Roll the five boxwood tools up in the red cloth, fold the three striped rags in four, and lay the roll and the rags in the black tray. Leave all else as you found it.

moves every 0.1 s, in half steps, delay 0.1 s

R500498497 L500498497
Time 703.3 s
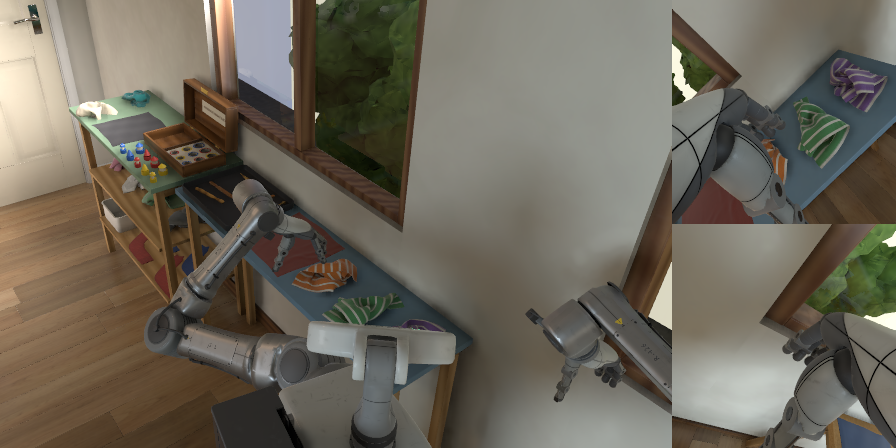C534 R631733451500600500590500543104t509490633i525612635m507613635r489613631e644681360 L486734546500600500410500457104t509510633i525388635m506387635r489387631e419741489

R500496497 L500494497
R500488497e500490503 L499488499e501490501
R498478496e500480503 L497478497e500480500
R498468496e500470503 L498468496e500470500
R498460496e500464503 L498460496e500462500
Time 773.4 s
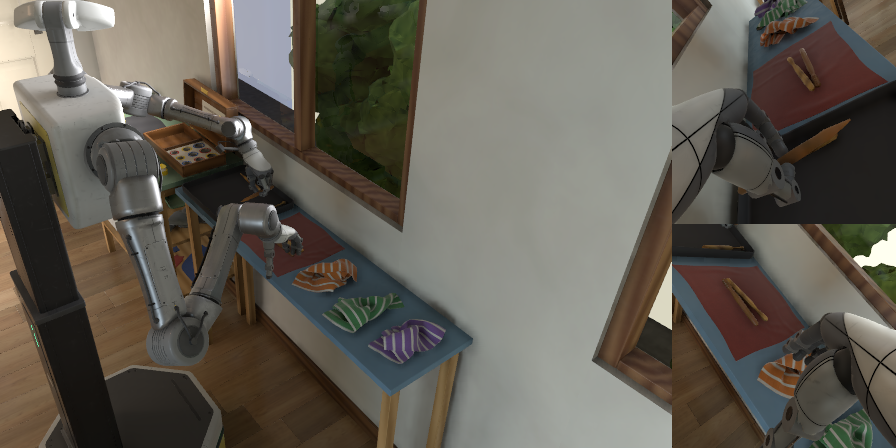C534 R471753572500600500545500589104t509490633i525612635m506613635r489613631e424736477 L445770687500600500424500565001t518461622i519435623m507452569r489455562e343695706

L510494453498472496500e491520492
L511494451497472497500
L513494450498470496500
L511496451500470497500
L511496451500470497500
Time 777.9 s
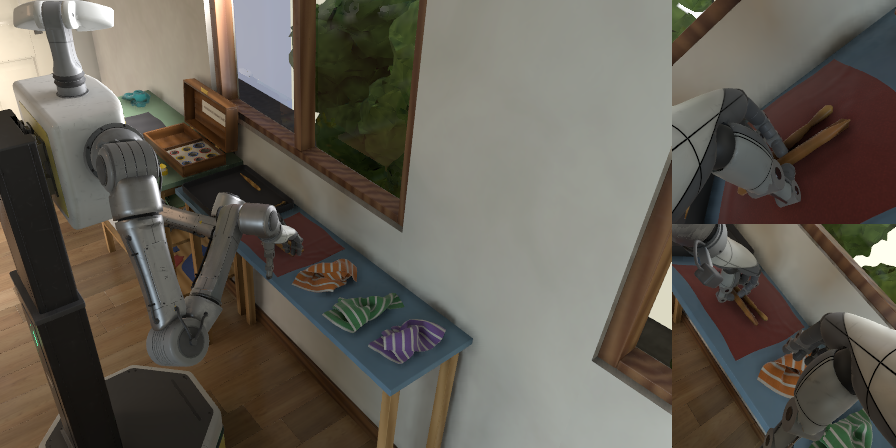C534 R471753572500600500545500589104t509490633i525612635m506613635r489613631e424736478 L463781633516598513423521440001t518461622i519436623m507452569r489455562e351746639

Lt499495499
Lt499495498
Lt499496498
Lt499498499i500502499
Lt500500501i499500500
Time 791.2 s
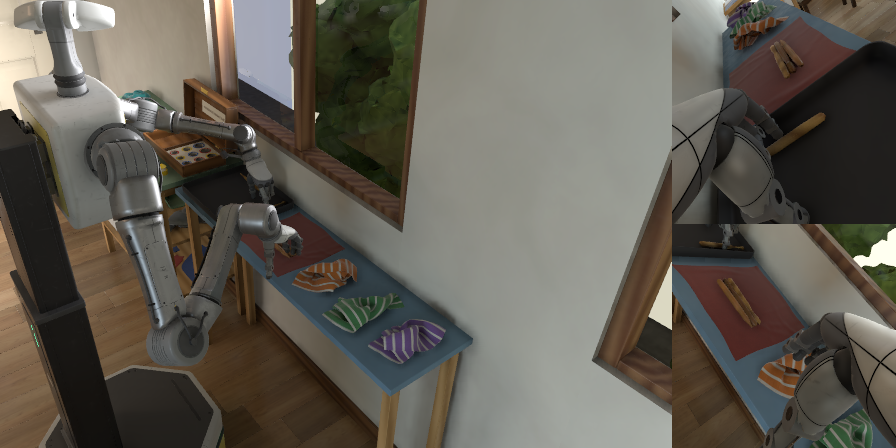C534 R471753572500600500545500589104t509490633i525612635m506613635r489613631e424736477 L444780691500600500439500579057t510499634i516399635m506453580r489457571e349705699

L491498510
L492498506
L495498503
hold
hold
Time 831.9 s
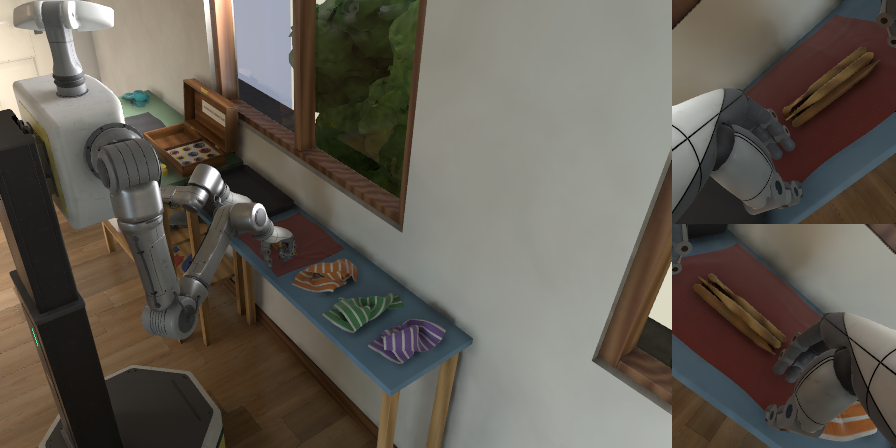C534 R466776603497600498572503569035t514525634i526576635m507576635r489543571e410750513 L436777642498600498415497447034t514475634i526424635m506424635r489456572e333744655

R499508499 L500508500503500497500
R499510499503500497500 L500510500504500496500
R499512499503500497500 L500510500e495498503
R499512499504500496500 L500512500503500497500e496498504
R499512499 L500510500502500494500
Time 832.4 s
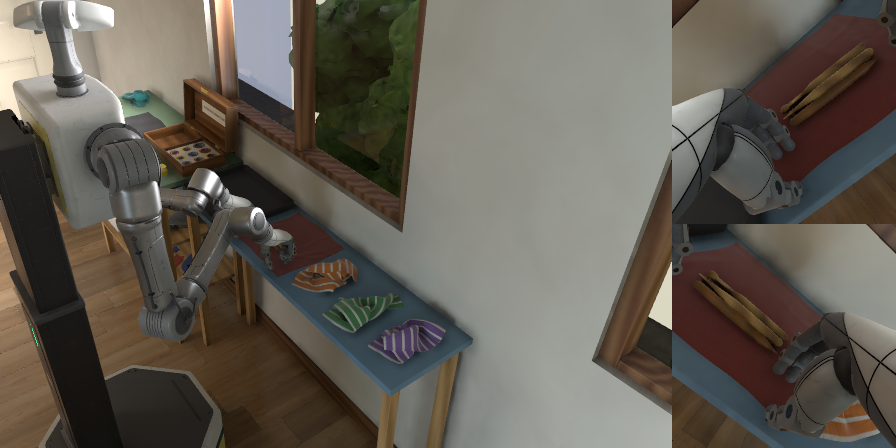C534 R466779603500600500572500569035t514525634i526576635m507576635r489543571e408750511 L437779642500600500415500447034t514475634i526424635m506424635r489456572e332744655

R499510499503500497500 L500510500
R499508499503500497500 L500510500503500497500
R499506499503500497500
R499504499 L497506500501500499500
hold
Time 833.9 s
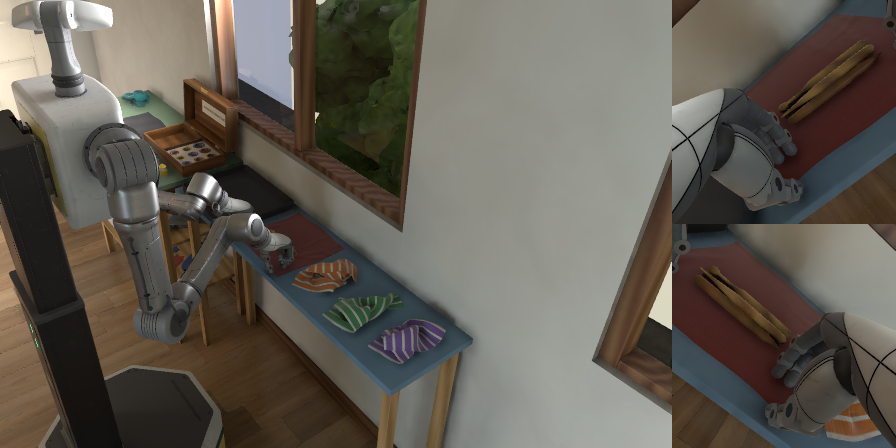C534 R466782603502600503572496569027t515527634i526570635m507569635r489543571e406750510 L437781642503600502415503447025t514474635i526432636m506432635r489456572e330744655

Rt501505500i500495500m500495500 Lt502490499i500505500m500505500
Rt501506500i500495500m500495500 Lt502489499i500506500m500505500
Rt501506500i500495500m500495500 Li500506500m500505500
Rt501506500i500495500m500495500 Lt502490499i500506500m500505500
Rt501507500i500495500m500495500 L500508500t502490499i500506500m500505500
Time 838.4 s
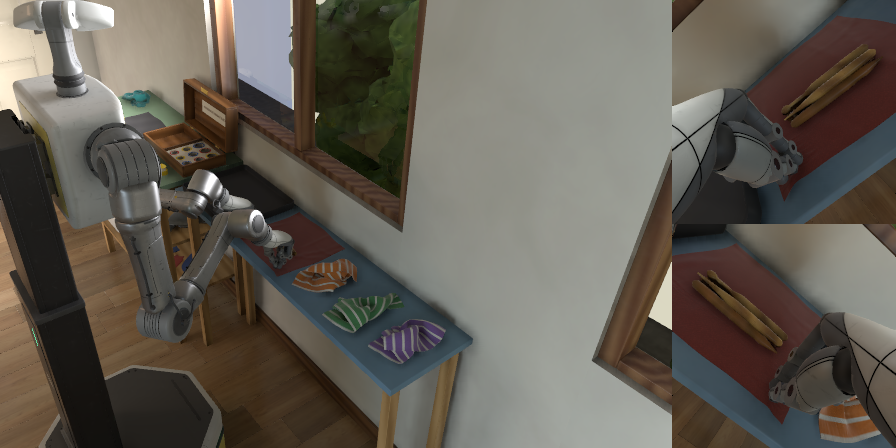C534 R467779604501600502572498569000t518546635i522555636m507550635r489547560e408750511 L437779643502600501415502447000t518450634i528446636m505458631r489454560e332744655

R500490500r500498506 L500488500499500501500t499503501i498500500m501488505r500501503
R499492499r500497507 L499492499r500502506
Rt500503499i500498499m499501500r500498506 Lr500502508
Ri500498499r500499504 Lm501492503r500502507
Rt500502499 Lt500502500i499502499
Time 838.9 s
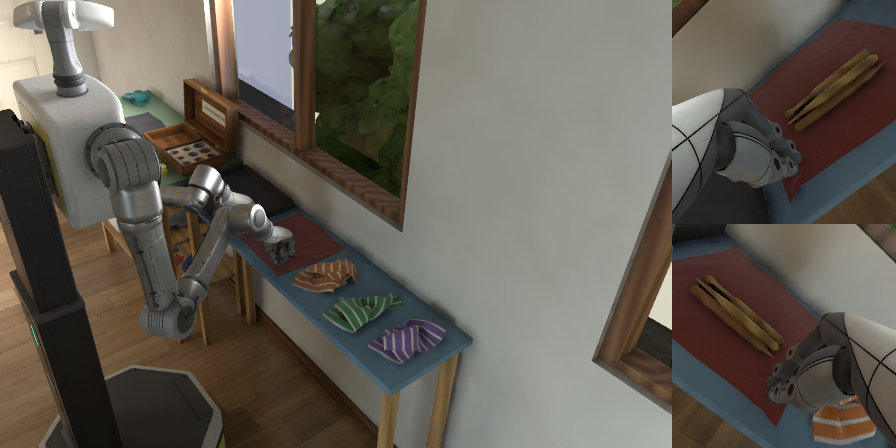C534 R467776604500600500572500569000t518545635i526556636m507554635r489544568e409750513 L437776643500600500415500447000t518452634i527443637m506453632r489456566e333744656

Rt500502499 Lt500503500r500500503
Rt500503499m500499499
Lt500501500m500494504
Rt500504499i499497499 Lt500500499i499503499m500494503r500500499
Rr500500499 Lr500500498
Lm500494503
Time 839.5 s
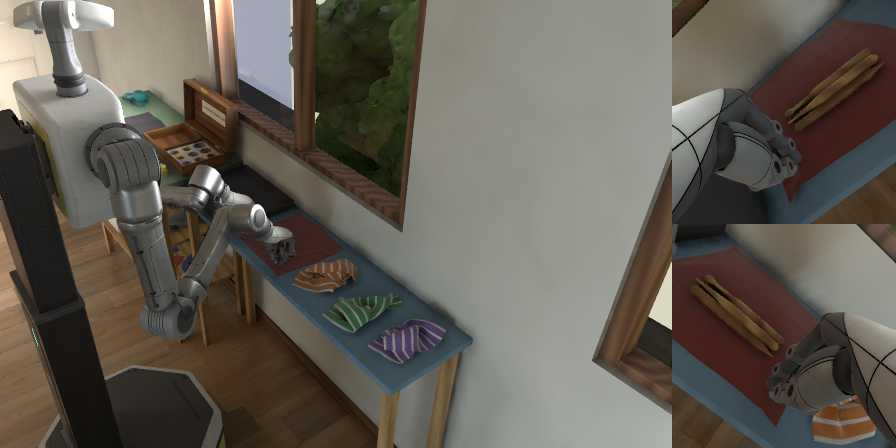C534 R467776604500600500572500569000t518546635i526556636m506554635r489544570e409750513 L437777643500600500415500447000t518452633i527443636m506452632r489456570e333744656

Rt500503499i499498499 Lt500499500i499504499r500500498
Lt500499500r500500497
Lm500494503
Ri499497499 Lt500499499r500499498
Rt500504499 Li499503499m499494503
Rr500500499
Rt500503499 Lt500499499
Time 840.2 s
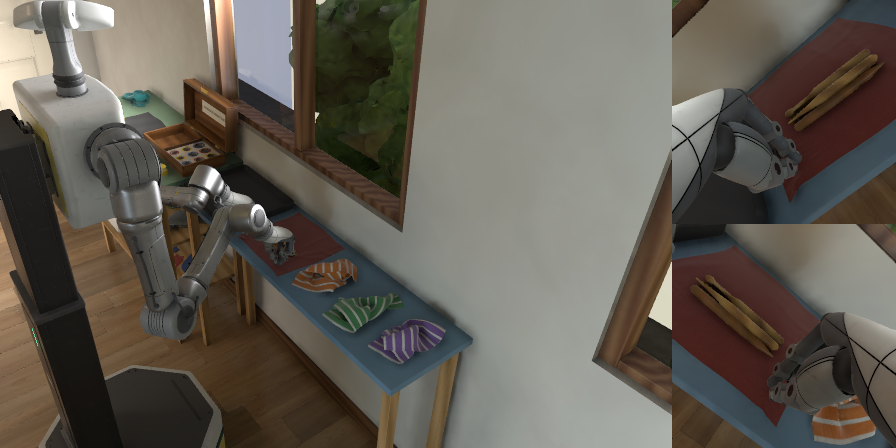C534 R467776604500600500572500569000t518546635i526556636m506554635r489543569e409750513 L437777643500600500415500447000t518452633i527443636m505450633r489455566e333744656

Ri500498499
Rt500502499
Rt499496500i500504501m501506501r500500501 Lt499504500i501496500m501494500r500501501
R500498500t497485500i501514501m501516501r500500502 L500498500t497516501i502486501m501483501r500501504
Rt497481500i501517500m500522501r500500503 Lt496523500i501479500m501482500r500501505
Rt497481500i499516500m500518500 Lt497520500i499482500m501482500
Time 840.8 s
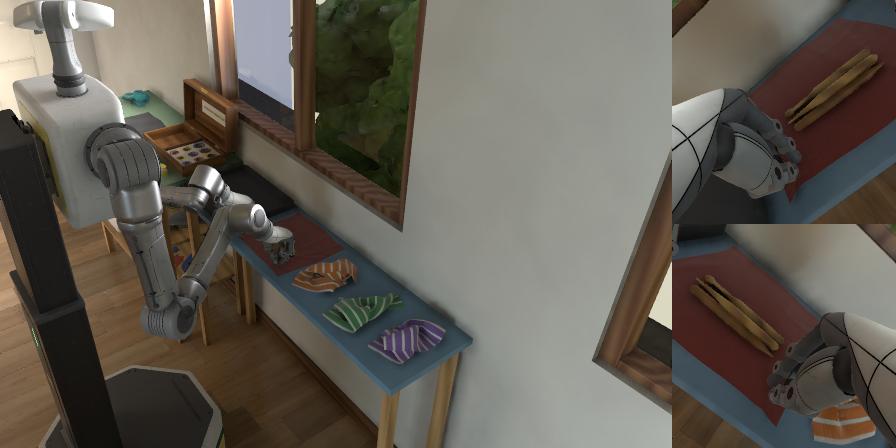C534 R467776604500600500572500569003t517542635i526561636m507560635r489543569e409750513 L438777643500600500415500447003t517459633i527440636m505439635r489456567e333744656

Ri499511499 L499500499t498511500i498489499r500500502
hold
hold
hold
Lt500499501i500501500
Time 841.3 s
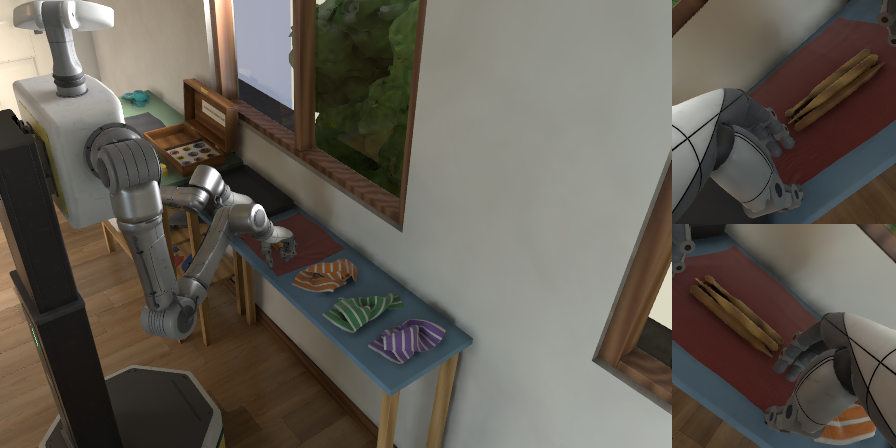C534 R467776604500600500572500569040t514523635i526578635m507578635r489543571e409750513 L438777643500600500415500447041t514478634i526421636m506421635r489456571e333744656

hold
R499500499 Lt500499500
L500500500
R500502500
L500500500
L500500500
R500500500 L501502501
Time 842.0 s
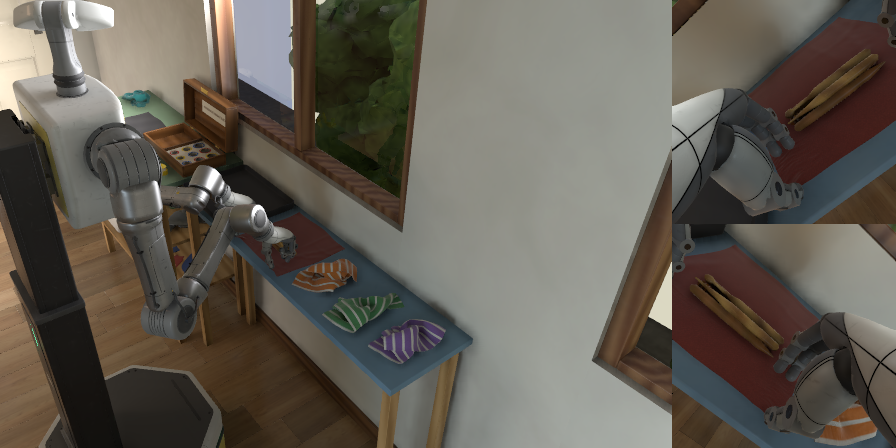C534 R467777604500600500572500569040t514523635i526578635m507578635r489543571e409750513 L438777643500600500415500447039t514477634i526422636m506421635r489456571e333744656

R500502500
L500500500
L500500500
R499500501 L500500500
L500500500
hold
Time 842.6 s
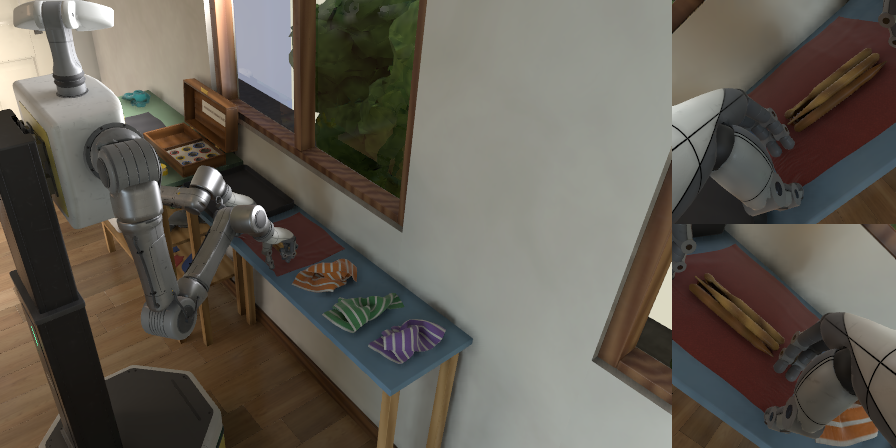C534 R467777604500600500572500569040t514523635i526578635m507578635r489543571e410750513 L438778644500600500415500447039t514477634i526422636m506421635r489456571e333744656

hold
hold
R499502499 L497502500
R499506499 L497506500
R499510499 L499510499
R499512499 L499514499
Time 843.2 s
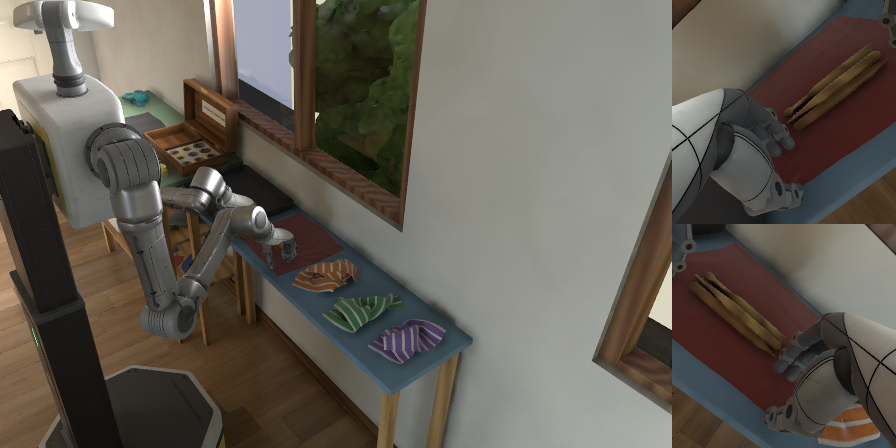C534 R468779605500600500572500569040t514523635i526578635m507578635r489543571e409750513 L438779644500600500415500447039t514477634i526422636m506421635r489456571e333744656

R499514499 L499514499
R499516499 L499514499
R499512499 L499512499
R499508499 L499508499
L499508499500500500500i500499500m501500500e500498506
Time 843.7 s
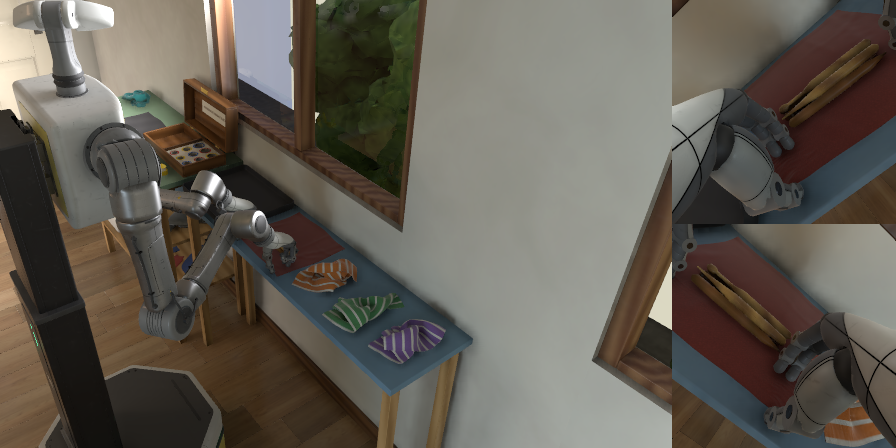C534 R467782604500600500572500569040t514523634i526578635m507578635r489543571e409750512 L439782644501600500415501447039t514477634i526422635m506421635r489456571e333744655

hold
hold
Rt501504500i500499500m500499500 Lt500499500i500501500m500502500
Rt501507500i500495500m500495500 Lt501496500i500505500m500505500
Ri500492500m500492500 Lt501492500i500508500m500508500
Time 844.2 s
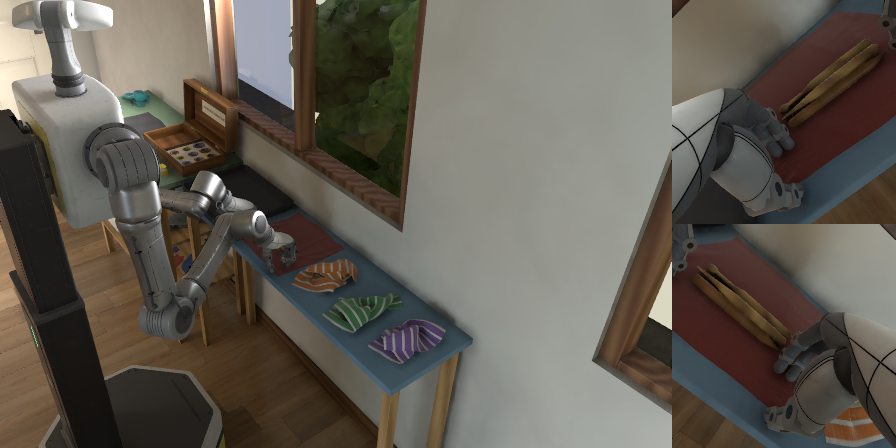C534 R467782604500600500572500569039t514523635i526578635m507578635r489543571e409750512 L439782644501600500415501447039t514477634i525422635m507422635r489456571e333744656

Rt501507499i500489500m500490500 Lt502489500i500511500m500510500
Rt501508499i500495500m500495500 Lt502489500i500505500m500505500
Ri499496500m500496500 Lt501494500i500505500m500504500
Lt501493500
Rt501505500i500498500 Lt501492499
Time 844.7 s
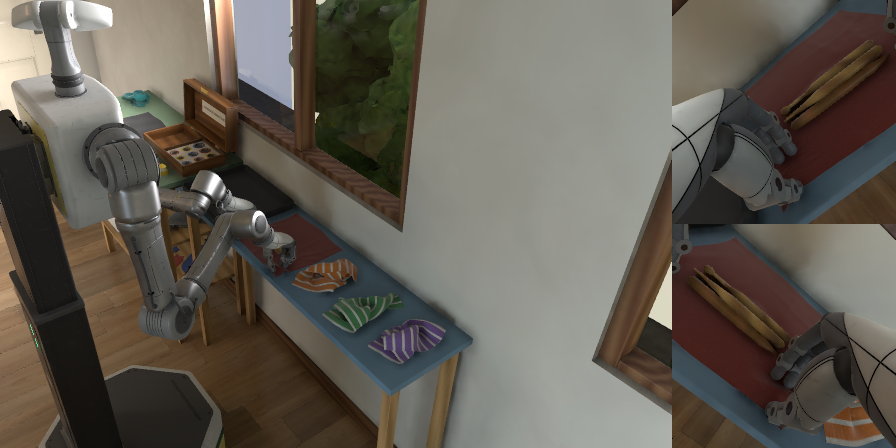C534 R467782605500600500572500569023t515529634i526568635m507568635r489543571e409750513 L438782643500600499415500447025t514474635i526432636m507432635r489456571e333744656

L499510501t501488498i499504499m500503499
Rt500501500 Lt503476493i498510497m499509496r500500497
Rt501513496i499493498m500493497r500500499 Lt504468490i498513496m499512495
Rt502524492i498488496m499488495r500500497 Lt502478493i499508497m499508497r500500497
Rt502523492i498489496 Lt499496499i500502500m500502500r500500497
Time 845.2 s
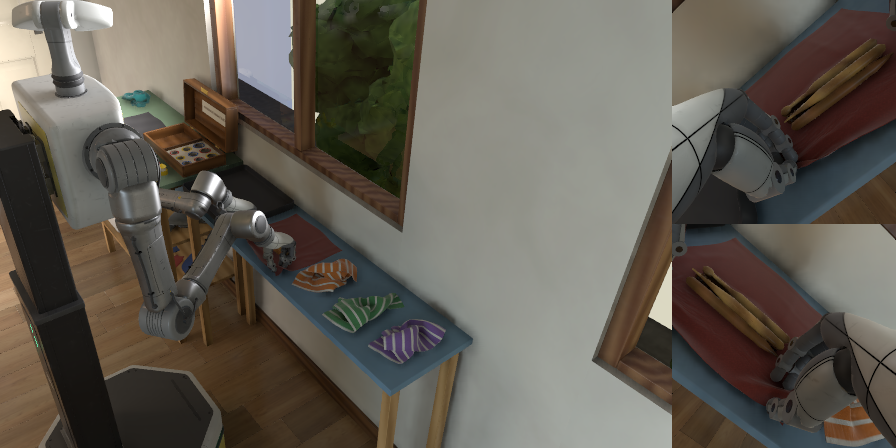C534 R468782605500600500572500569011t516537633i525564634m507563634r489544570e409750513 L439782644500600500415500447000t519451629i524443633m506443631r489456569e333744656

Rt500510497i499494499m499495499r500500497 Lt498502501i500500501m500498502r500500497
Rt499502500i499497500m500499501r500500497 Lt498504502i500499501m500497502r500500497
Rt499499501i500498500m500501501r500500497 Lt498505502m500498502r500499497
R500502497500500500500t499498501m501501501r500500497 Lt498505502i501498501r500499497
Rt499496501i500499500r500501497 Lt499505502m501499502
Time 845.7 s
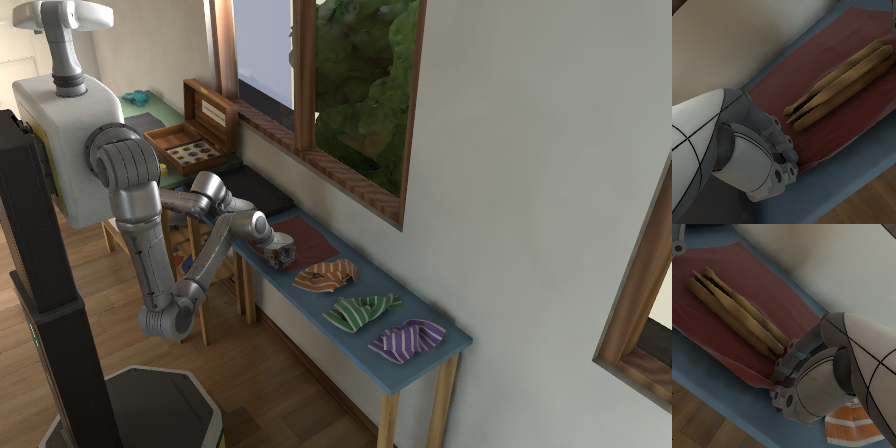C534 R467782605500600500572500569000t518545631i525559634m506558633r489544565e408750512 L439782644501600500415501447000t518456632i524443633m506441633r489456564e333744656

Rt499496502i500500501m500501502 Lt499505502i501497502m501498501r500500501
Rt499495502i500501501m500501501r500501499 Lt499505502r500500503
Rm500501501r500500502 Lm500498501r500500504
Rr500500503
Rr500500504 Lr500501503
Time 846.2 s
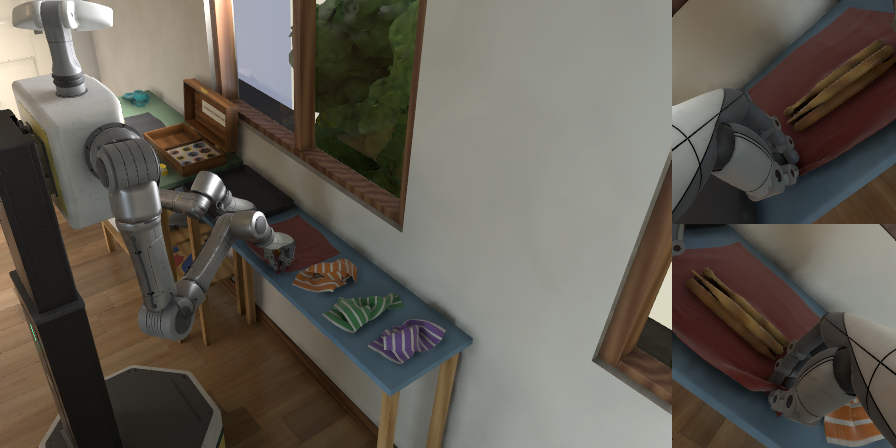C534 R467782605500600500572500569003t517540633i525559634m507559634r489544564e408750512 L439782644501600500415501447000t517457633i525442634m507440634r489455566e333744656

Rt499497501 Lt499505501
Rr500499502
Rt499500500i500500501m500499500r500499502 Lt499502501i500499501m500501501r500500501
Rt501511497i499495499m500494498r500500501 Lt500491497i499504499m500505498r500499500
Rt502523491i498489496m499489495r500501498 Lt502478491i498510496m499511495r500499498
Rt503530485i497484493m499485492r500500497 Lt503470485i497514493m499514492r500500497
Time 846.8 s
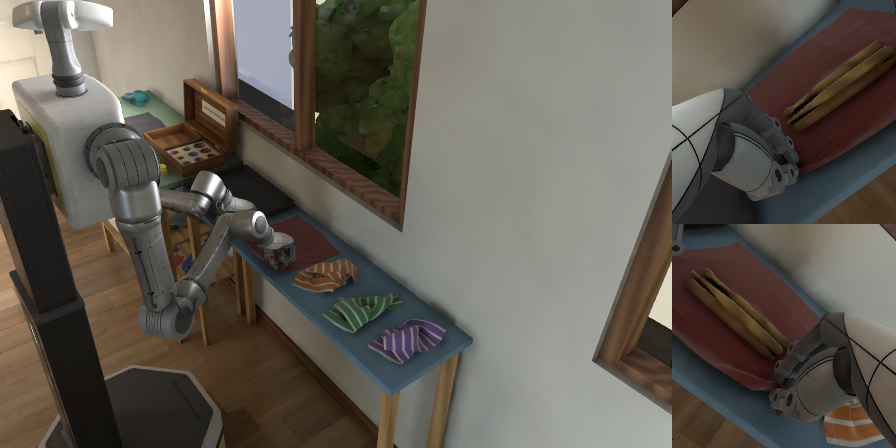C534 R468782605500600500572500569000t518544632i525558635m507556634r489544568e408750512 L439782644501600500415501447000t518455632i524444634m507444633r489456569e333744656

Rt503529485r500500497 Lt503474487r500500497
Rt503528486i497484493r500500497 Lt502475487i497514494m499507496r500500497
Rt503527486r500501497 Lt502475487i498515494r500499497
Rt503527486i496483493r500501497 Lt503474487r500499497
Rt503526486r500501497 Lt503474486i497516493m498508496r500499497
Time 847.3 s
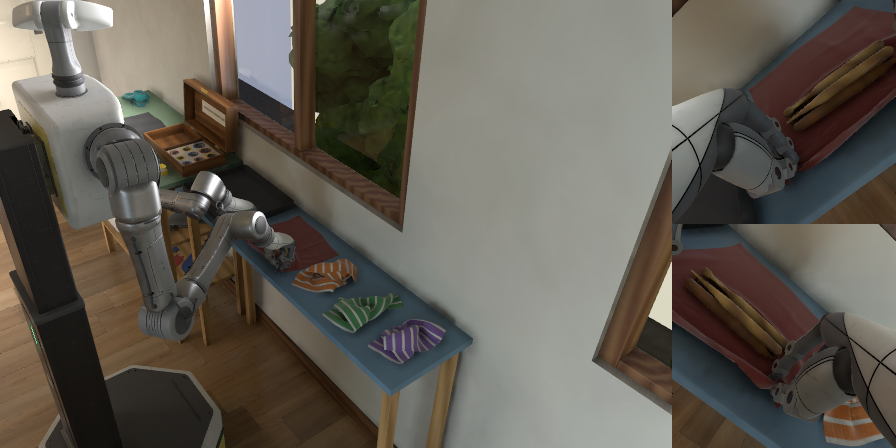C534 R468782604500600500572500569000t518548631i528557635m503551631r489545563e408750512 L439782644501600500415501447000t519451631i526444634m507450630r489455564e333744656

Rt503525487 Lt502476487
Rt502525487m502491496r500501498 Lt502476487r500499498
Rt502525487 Lt502475487i496518493
Rt502525487m501490495 Lt502475487i497518492
Rt503525487i491484493m499488494 Lt503475487i497519492m499505498
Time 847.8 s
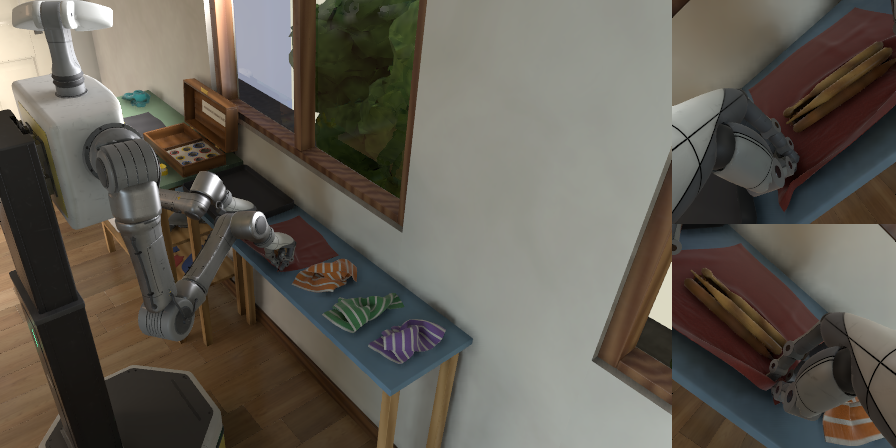C534 R468782604500600500572499569000t519550631i530557635m506552632r489546560e408750512 L439782643501600500415501447000t519450631i524443635m507454629r489454560e333744656

Rt502525487 Lt503474486i498520491m499505497
Rt502525486i493482492m499488493 L497508503t503473486m500504498
R501502499t503525486i497478490 L499506501t503474486m500503498
R501498499497500503500t503525486 L499502499499500504500t502476487
R500494500t503525487i492481492m499487493 L500496497498500506500t502476487i493518492m500502499
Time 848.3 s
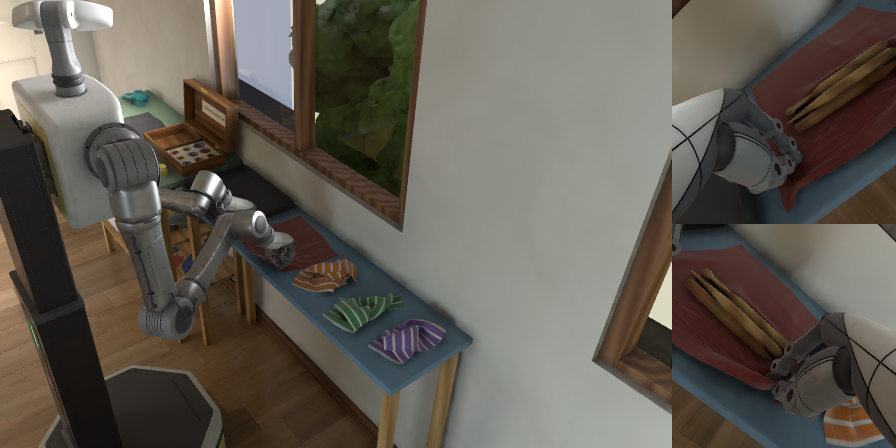C534 R467782605500600500572500569000t519550631i527559636m506552633r489546560e409750512 L439782644501600500415501447000t519448631i528444635m505458628r489454560e333744656

R500492500t503525487i495479491 Lt502476487
R499494499t503525487 L499496499t502477487m500503499
Rt503525486 Lt501480489
Rt503526486i498477490 Lt501481489
Rt503526486 Lt501481489i490517493
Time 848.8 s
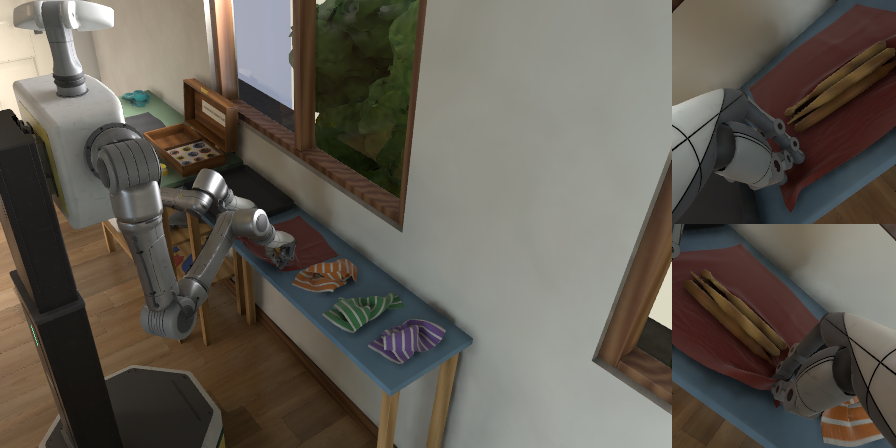C534 R468781604499600499572501569000t519550631i523561637m506552633r489546560e409750513 L439781644499600499415498447000t520442629i530445635m505459627r489454560e334744656

Rt503526486 Lt501485492i491514494m500499501r499499498
Rt503526486 L499496499t502492494i493511495m500495502r500499500
Rt503526486 L499492499t498510501i497498499m501482506r500502505
Rt503526486 L497486497501500499500t495529504i499483501m501473507r501505508
Rt503526486 L496482499503500497500t495530504i500478502m501472505r500502508
Rt503526486 L496484499t495527503i501483501m501480503r500501506
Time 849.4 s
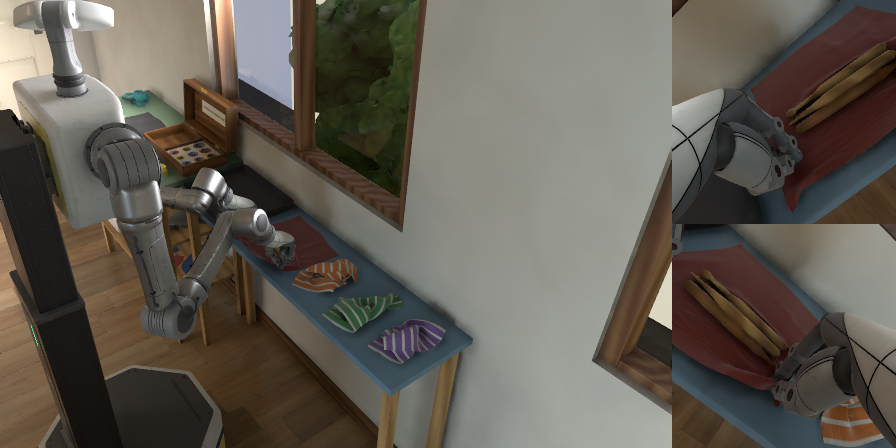C534 R468781605499600499572501569000t519550631i523561637m506552633r489546560e409750513 L439780644499600499415498447000t519451630i528439636m506444633r489456564e334744656

Rt503526486 L496486499501500499500i498492499m501489501r500500505
Rt503526486 Lr500500503
Rt503526486 L497496497
Rt503526486 Lt500500501
Rt503526486 L497500497
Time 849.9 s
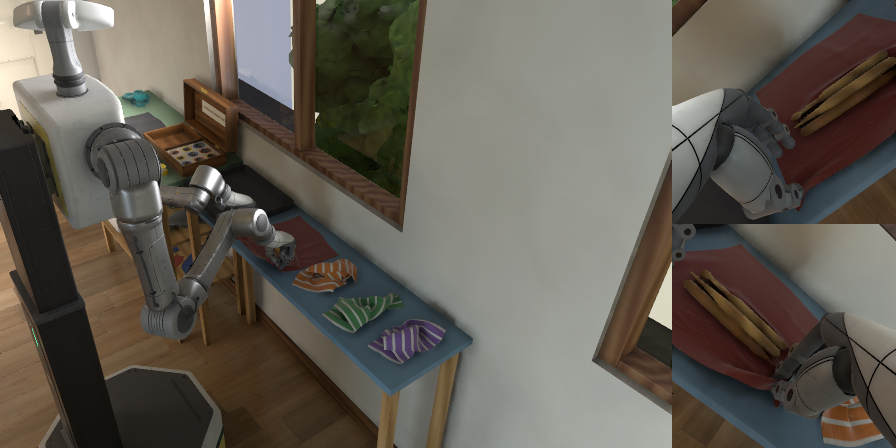C534 R468781605499600499572501569000t519550631i523561637m506552633r489546560e409750513 L438777644500600500415500447040t514478633i527421636m507423636r489457571e333744656

Rt503526486 L496500496t500499501i499501499
Rt503526486
Rt503526486 L497500497
Rt503526486
Rt503526486 L497500497
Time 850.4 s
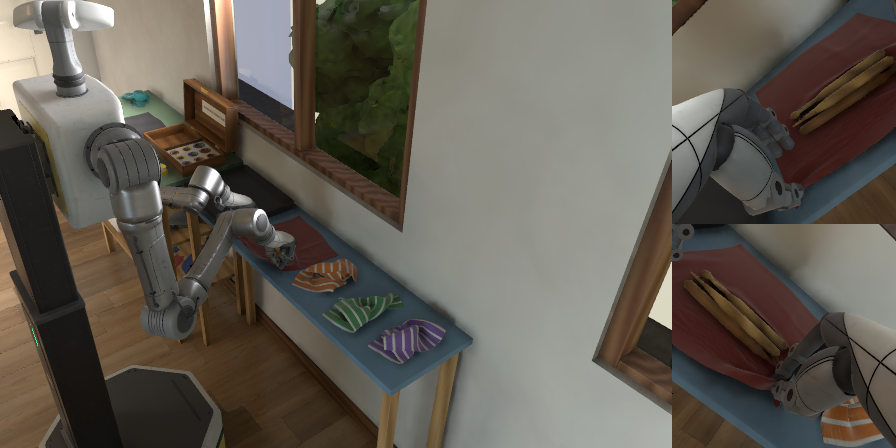C534 R468781605499600499572501569000t519550631i523561637m506552633r489546560e409750513 L438777643500600500415500447038t514477634i525422635m507422636r489456571e333744656

Rt503526486
Rt503526486
Rt503526486
Rt503526486
Rt503526486
Rt503526486
Rt503526486 L499502499
Rt503526486 L499504499
Rt503526486 L499508499
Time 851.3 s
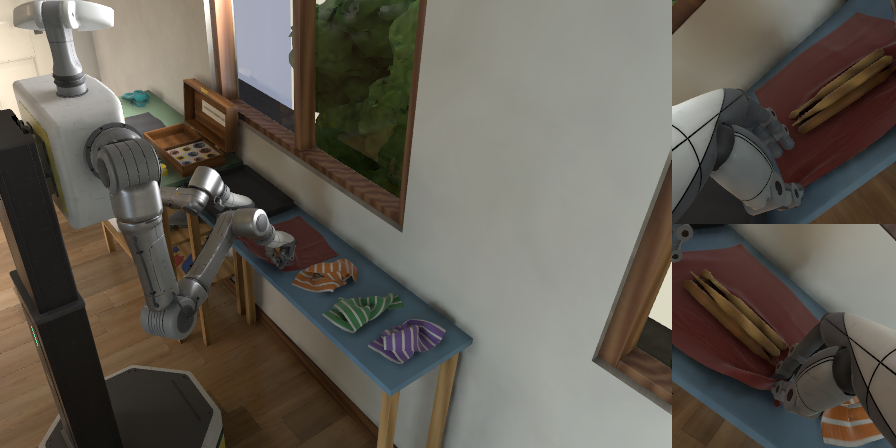C534 R468781605499600499572501569000t519550631i523561637m506552633r489546560e409750513 L437778643500600500415500447038t514477634i525422635m507422636r489456571e333744656

Rt503526486 L497512500
Rt503526486 L497514500
Rt503526486 L500514500
Rt503526486 L500512500
Rt503526486 L499508499
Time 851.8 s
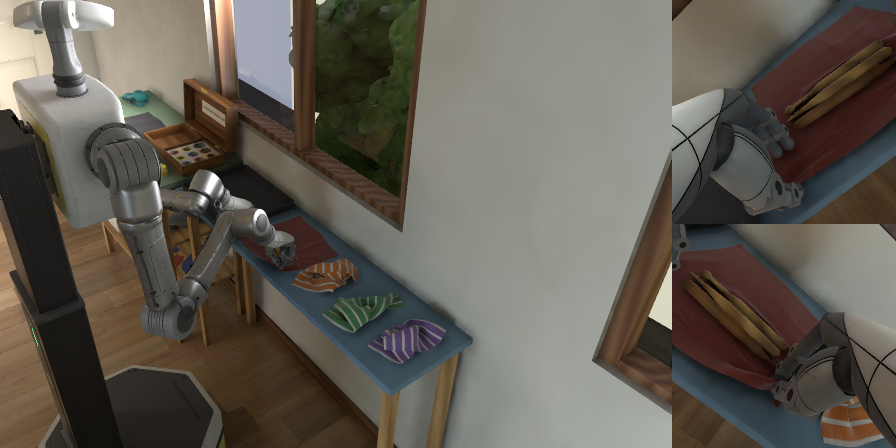C534 R468781605499600499572501569000t519550631i523561637m506552633r489546560e409750513 L437781643500600500415500447038t514477634i525422635m507422636r489456571e332744655

Rt503526486 L497506500m499499500
Rt503526486
Rt503526486
Rt503526486 Lm500499500
Rt503526486 Lt500499500i500499501
Rt503526486 Lt501496500i500503500m500503500
Rt503526486 Lt501495500i500504500m500504500
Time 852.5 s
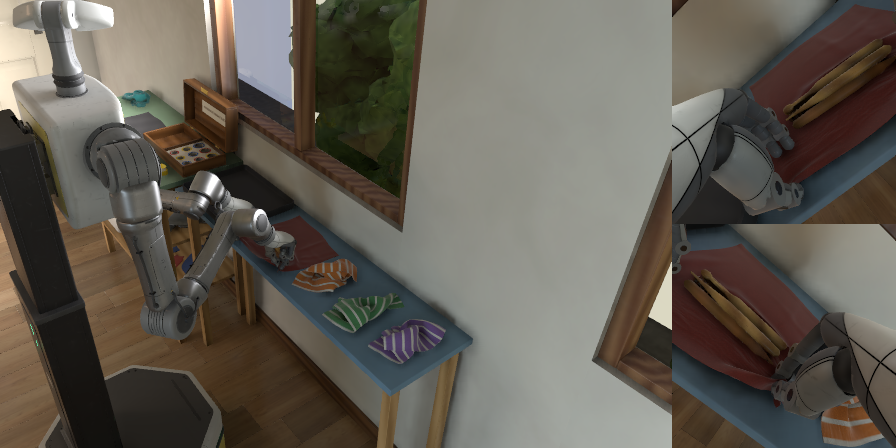C534 R468781604499600499572501569000t519550631i523561637m506552633r489546560e409750513 L437782643500600500415500447038t514477634i525423635m507422635r489456571e332744655

Rt503526486 Lt501495500i500505500m500504500
Rt503526486 Lt501494500i500504500m500504500
Rt503526486 L499506499i500504500m500504500
Rt503526486 Lt501493500i500505500m500504500
Rt503526486 Li500505500m500504500
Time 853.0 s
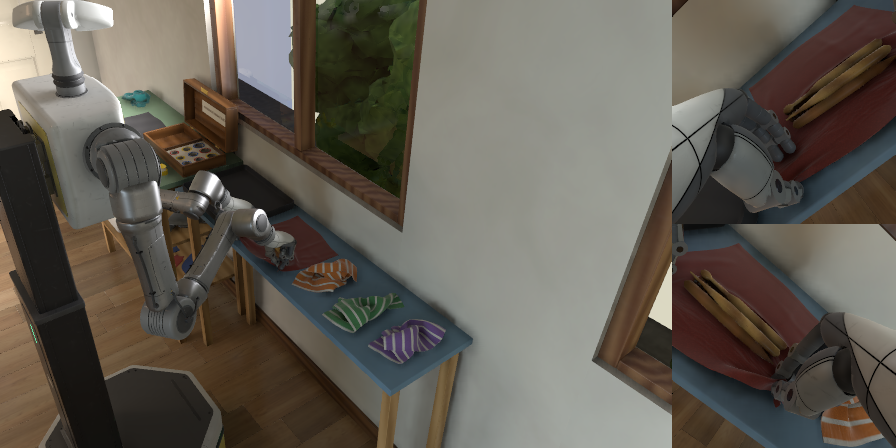C534 R468781605499600499572501569000t519550631i523561637m506552633r489546560e409750513 L437782643500600500415500447030t514475635i526428635m506429635r489456571e332744655

Rt503526486 Lt501492499i500505500m500504500
Rt503526486 Lt502491499i500505500m500504500
Rt503526486 Li500505500m500505500
Rt503526486 Lt501493499i500505500m500505500
Rt503526486 Lt501494500i500505500m500505500
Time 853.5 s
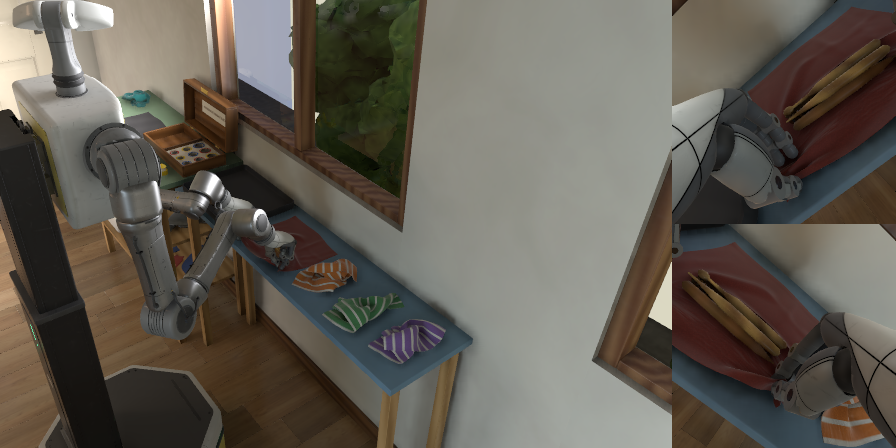C534 R468781605499600499572501569000t519550631i523561637m506552633r489546560e409750513 L437782643500600500415500447018t515470635i526436636m506435635r489456571e332744655

Rt503526486 Lt501494500i500506500m500505500
Rt503526486 Lt501495500i500506500m500505500
Rt503526486 Lt501493500i500506500m500505500
Rt503526486 Lt501493499i500506499m500505500
Rt503526486 Lt501492499i500507498m500505500
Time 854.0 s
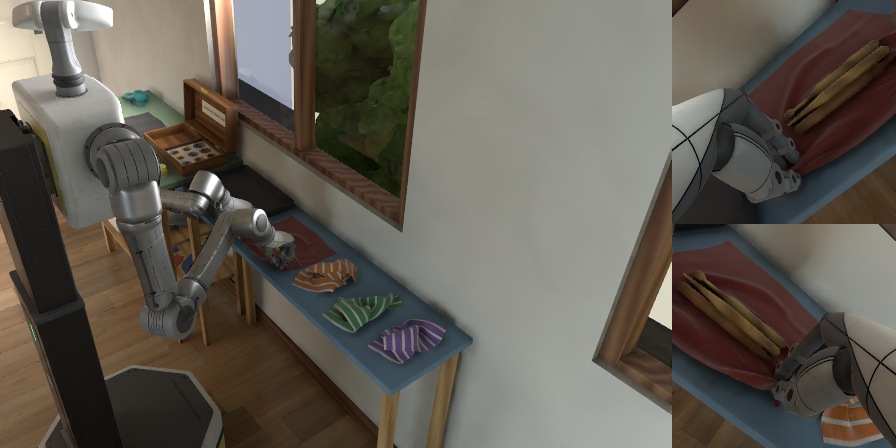C534 R468781604499600499572501569000t519550631i523561637m506552633r489546560e409750513 L437781643500600500415500447005t516465635i526443636m506443635r489456571e332744655

Rt503526486 Lt502491499m500505500
Rt503526486
Rt503526486 Lt502490499i499501500
Rt503526486 Lt502489499
Rt503526486 Lt502488499
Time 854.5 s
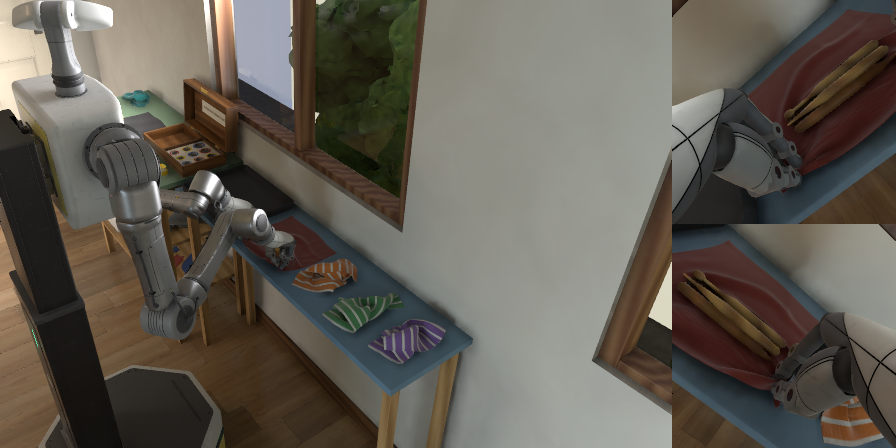C534 R468781604499600499572501569000t519550631i523561637m506552633r489546560e409750513 L437781643500600500415500447000t516463636i526448635m506448636r489456571e332744655

Rt503526486 Lt502488498i500499500m500501499
Rt503526486 Lt502485496i499502499m500504498r500500499
Rt503526486 Lt503481494i498505498m500506497r500500497
Rt503526486 Lt503481494
Rt503526486 Lt502481494m499506497r500500497
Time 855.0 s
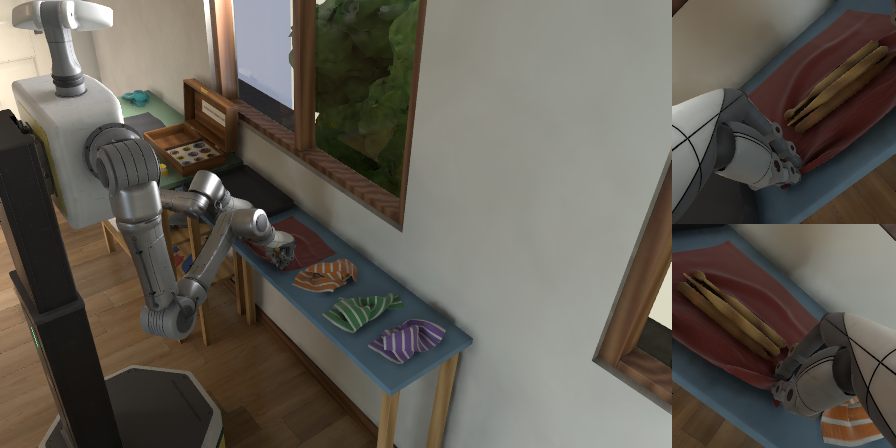C534 R468781604499600499572501569000t519550631i523561637m506552633r489546560e409750513 L437781643500600500415500447000t516461637i525448635m507448636r489456570e332744655

Rt503526486 Lt502481494r500500497
Rt503526486 Lt502481494r500500497
Rt503526486 Lt502481494r500500497
Rt503526486 Lt502481494r500499497
Rt503526486 Lt502481494r500499497
Rt503526486 Lt502481494r500499497
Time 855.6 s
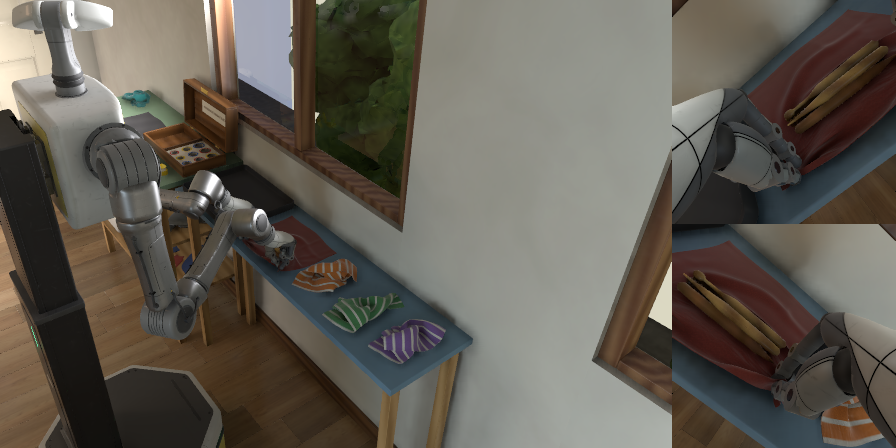C534 R468781604499600499572501569000t519550631i523561637m506552633r489546560e409750513 L437781643500600500415500447000t516461636i525448635m507449635r489456564e332744655

Rt503526486 Lt502481494
Rt503526486 Lt502481494r500499498
Rt503526486 Lt502481494
Rt503526486 Lt502481494r500499499
Rt503526486 Lt502481494
Rt503526486 Lt502481494
Rt503526486 Lt502481494
Rt503526486 Lt502481494
Rt503526486 Lt502481494
Rt503526486 Lt502481494
Rt503526486 Lt502481494
Rt503526486 Lt502481494
R500498500t503526486 L499506501t502481494
R500496500t503526486e517498493 L500504503t502481494
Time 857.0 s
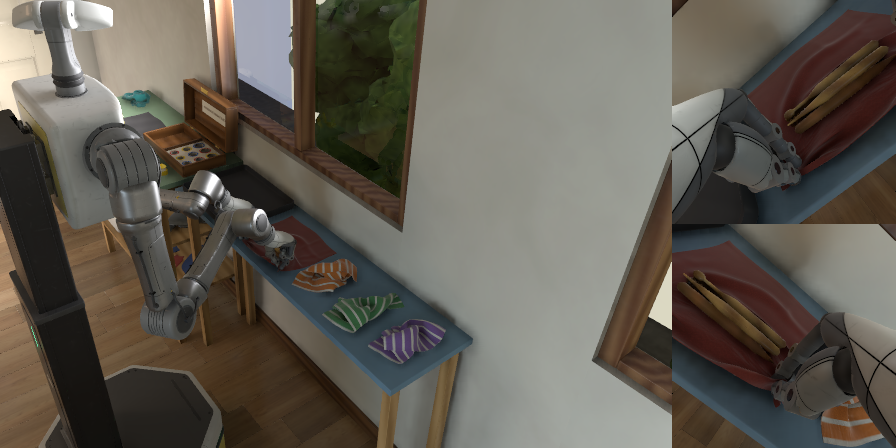C534 R468781604499600499572501569000t519550631i523561637m506552633r489546560e409750513 L437781643500600500415500447000t516461636i525448635m507449635r489454560e332744655

R500492500499500501500t503526486e524496494 L502500504500500500500t502481494
R500488500497500503500t503526486 L503492503500500503500t502481494
R500486500497500503500t503526486 L503486503499500504500t502482494
R500486500497500503500t503526486 L503480503496500504500t502482494
R501486501497500503500t503526486 L503480503496500504500t502482494
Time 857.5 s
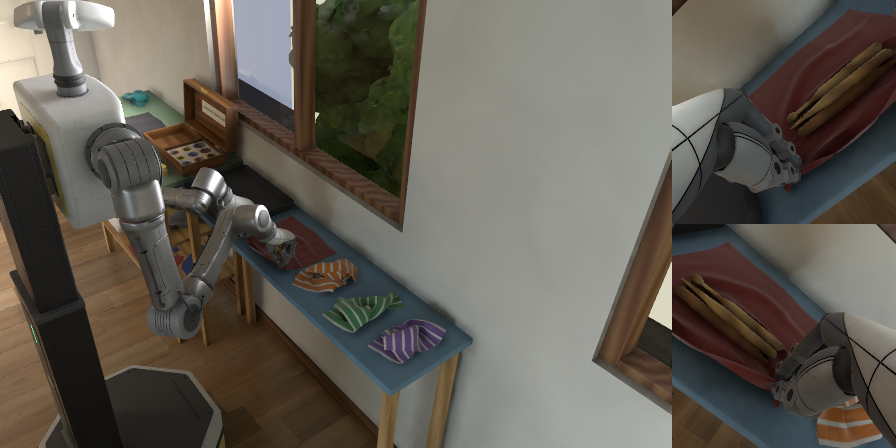C534 R468779605497600498572504569000t519550631i523561637m506552633r489546560e413750513 L438780644497600499415497447000t517460636i525448635m507449635r489454560e334744656

R500486503497500503500t503526486 L503480503t502482495
R499488501497500503500t503526486 L503484503499500504500t502482495e516494512
R500490500t503526486 L501490501t502482494
Rt503526486 L500494500t502483494
Rt503526486 Lt502483494
